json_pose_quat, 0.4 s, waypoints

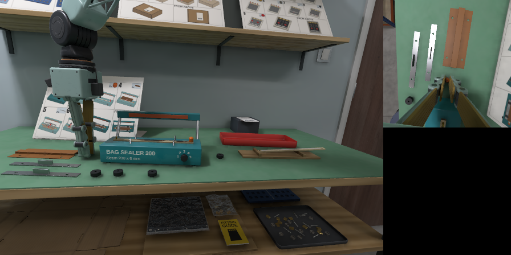R 794 -476 30, 0 0 -100, -13 -99 0, 14. Base. Camera 541 101 237, -14 -96 -23, -99 13 4
{"arm": {"position": [0.794, -0.476, 0.030], "rotation": [0.001, 0.998, -0.064, 0.000], "gripper": 0.014}, "base": [0.000, 0.000, 0.000]}

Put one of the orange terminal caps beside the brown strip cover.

{"arm": {"position": [0.793, -0.477, 0.026], "rotation": [0.001, 0.998, -0.064, 0.001], "gripper": 0.008}}
